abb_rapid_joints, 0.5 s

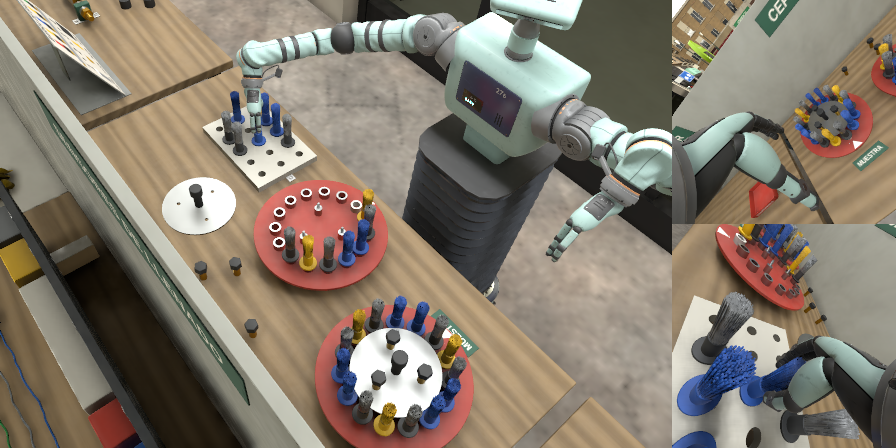R joints 21 63 -5 64 122 -91 -42, 453 -515 92, 0 0 -100, 65 76 0, 33, tips 13 16 104, 20 62 105, 5 62 105. L joints -5 102 46 109 133 -107 60, 360 419 460, 0 0 -100, -100 0 0, 81, tips 13 10 103, 18 -89 104, 3 -90 105. Torso joints 338. Base. Camera 1099 582 1291, -40 -44 -80, -78 63 4
T_ROB_R: MoveAbsJ [21.2,62.7,-4.9,63.8,121.9,-90.7,-41.5], vmax, fine, tool0;
T_ROB_R: g_MoveTo 33.0;
T_ROB_R: Set_thumb [12.6,16.4,104.4];
T_ROB_R: Set_index [20.1,61.9,105.2];
T_ROB_R: Set_middle [5.3,62.1,104.8];
T_ROB_L: MoveAbsJ [-5.3,101.9,46.5,108.6,133.2,-106.7,59.7], vmax, fine, tool0;
T_ROB_L: g_MoveTo 80.6;
T_ROB_L: Set_thumb [12.7,10.3,103.3];
T_ROB_L: Set_index [17.8,-89.0,104.3];
T_ROB_L: Set_middle [3.4,-89.5,105.2];
Set_torso [338.0];
Set_base [0.0,0.0,0.0];

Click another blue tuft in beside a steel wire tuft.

T_ROB_R: MoveAbsJ [21.2,61.0,-5.1,62.1,120.3,-89.5,-43.8], vmax, fine, tool0;
T_ROB_R: g_MoveTo 3.1;
T_ROB_R: Set_thumb [14.4,39.7,99.5];
T_ROB_R: Set_index [19.2,48.5,103.4];
T_ROB_R: Set_middle [5.3,49.9,102.5];
Set_base [0.0,-0.1,0.0];
